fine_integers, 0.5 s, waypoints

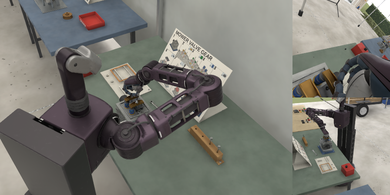R 400 31 189, 0 -1 -100, 9 100 -1, 1, tips 15 28 90, 18 46 91, 6 37 58, -8 34 52, -17 33 47. Base. Camera -376 -467 1080, 62 34 -70, 49 -87 1
39980,3093,18865,1438,31349,-81,114,1452,2773,8957,1800,4581,9121,570,3713,5808,-807,3355,5229,-1744,3321,4741,0,0,0

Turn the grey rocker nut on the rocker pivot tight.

39858,2830,18831,13920,28158,-61,0,1557,3511,8665,1758,3715,8640,570,3714,5444,-798,3343,4840,-1763,3327,4368,-1,-1,0
